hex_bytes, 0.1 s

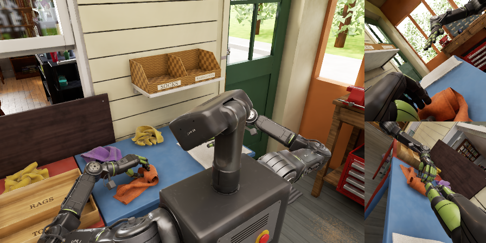R 133 645 934, -31 95 -7, -94 -32 -15, 30, tips 55 104 74, 27 143 96, 4 153 102, -18 145 98, -40 123 86. L -179 694 856, 49 79 37, -64 61 -46, 19, tips 15 -31 124, 21 -66 125, 4 -66 125, -12 -62 122, -28 -64 109. Base. Camera 1536, -1 46 89, 100 2 0

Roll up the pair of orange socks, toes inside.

800800800800800800AFD8008008008008008008008008008008008008008008007FE80A7DA7D880781ED097F48367FD8007D68008007D48018007D28017FF7D0800800800800
